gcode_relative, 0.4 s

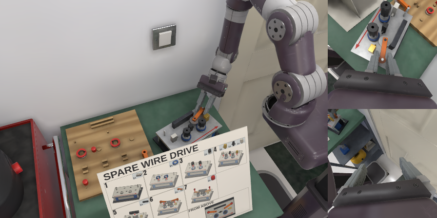R 271 -235 188, 32 59 -74, 82 -56 -9, 94. L 264 340 89, -34 50 -79, 83 56 0, 24. Base. Camera -293 706 884, 59 -23 -77, -36 -93 0

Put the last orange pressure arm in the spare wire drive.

T2 G91 G1 X0.1 Y1.7 Z20.8 A-0.3 B-0.1 C0.2 S24.2
